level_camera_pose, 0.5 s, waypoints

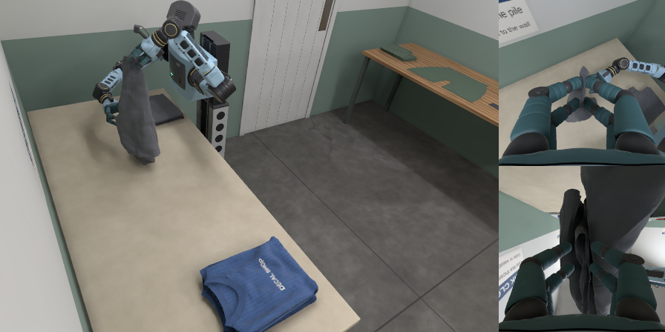R -486 933 1369, 63 18 -75, 76 0 64, 26, tips 18 -22 131, 19 20 130, -19 20 130, -19 -20 130. L -389 617 1318, -72 70 0, -5 -5 100, 0, tips 19 9 128, 19 -6 127, -19 -8 128, -19 7 128. Base. Camera 1148, 7 64 77, 99 -12 0
R379733592563518425576500564026t500500500i500500500m500500500r500500500 L403654580428570500495495600000t500500500i500500500m500500500r500500500 B500500500

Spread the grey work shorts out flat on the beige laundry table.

R383734587563518425577500564032t500498501i500504500m500504501r500496501 L403654580428570500495496600000t500475484i500534473m500536472r500464471
